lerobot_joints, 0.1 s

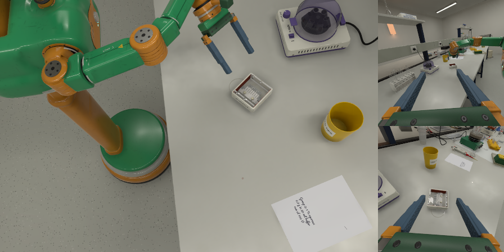R joints 99 -1 -98 60 -125 108 104, 505 -133 134, 43 -64 -64, -78 -62 8, 80. L joints 73 120 -82 81 6 90 -98, 272 349 255, 62 -78 -7, -78 -62 -4, 80. Torso joints 799. Camera 382 -607 914, -4 36 -93, 99 -12 -9
{"right_j1.pos": 98.6, "right_j2.pos": -1.2, "right_j3.pos": -98.2, "right_j4.pos": 60.2, "right_j5.pos": -124.8, "right_j6.pos": 107.8, "right_j7.pos": 103.6, "right_grip.pos": 100, "left_j1.pos": 72.6, "left_j2.pos": 120.2, "left_j3.pos": -81.5, "left_j4.pos": 81.5, "left_j5.pos": 5.6, "left_j6.pos": 89.7, "left_j7.pos": -97.9, "left_grip.pos": 100, "t1.pos": 798.9}

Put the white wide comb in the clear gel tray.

{"done": true}
